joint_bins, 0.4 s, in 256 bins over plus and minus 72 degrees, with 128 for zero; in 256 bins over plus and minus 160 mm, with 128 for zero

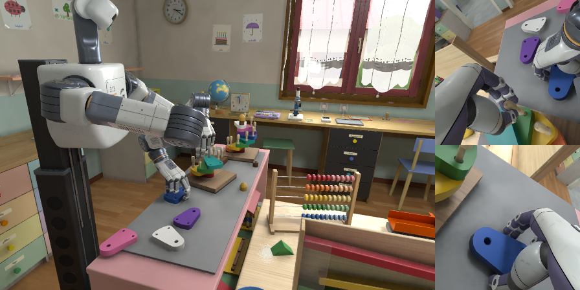R joints 82 7 -122 127 49 -105 159, 336 -43 824, 0 0 -100, 86 -52 0, 67, tips 15 5 125, 23 88 126, 7 87 125, -10 40 66, -22 39 59. L joints 45 39 -48 124 72 -76 -8, 415 48 951, 0 -6 -100, -24 97 -6, 3, tips 15 -37 124, 24 -58 126, 6 -54 124, -10 -43 56, -22 -42 51. Torso joints 696. Base. Camera 513 -939 1322, -3 95 -32, 100 3 1

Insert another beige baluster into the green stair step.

128 128 128 128 128 128 128 178 128 128 128 128 128 128 128 128 128 128 128 128 128 128 128 127 129 128 129 128 128 128 0 128 128 128 128 128 128 128 128 128 128 128 128 128 128 128 128 128 128 128
